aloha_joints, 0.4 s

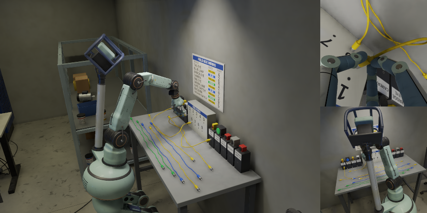R joints -14 10 94 -10 52 -77, 510 94 126, 25 -4 -97, -9 99 -7, 6, tips 0 -21 145, 0 2 144, -10 1 146. Torso joints 149. Base. Camera -449 -1506 937, 41 84 -37, 88 -46 -7
[-0.239, 0.168, 1.646, -0.183, 0.909, -1.348, 0.04, 0.000, -0.021, 0.145, 0.000, 0.002, 0.144, -0.010, 0.001, 0.146, 0.149, 0.000, 0.000, 0.000]

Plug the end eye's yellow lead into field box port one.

[-0.213, 0.165, 1.615, -0.121, 0.902, -1.538, 0.13, 0.000, -0.001, 0.135, -0.023, -0.013, 0.123, 0.021, -0.012, 0.123, 0.149, 0.000, 0.000, 0.000]
